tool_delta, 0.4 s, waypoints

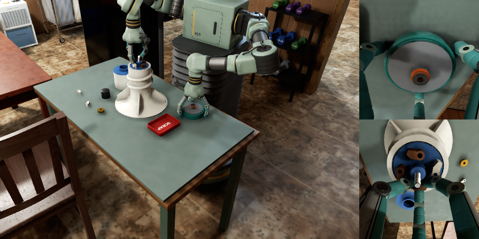R -174 570 1175, 0 100 0, -98 0 -22, 13, tips 0 -14 147, 12 8 146, -13 8 147. L 87 771 1088, 0 100 0, -2 0 100, 115, tips 0 66 146, 57 -32 147, -57 -32 147. Base. Camera 1550, 2 61 80, 100 -3 0

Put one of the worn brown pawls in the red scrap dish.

R500500501500500500487t500503498i498498498m503498498 L500500468500500500495t500495500i496502500m503501499
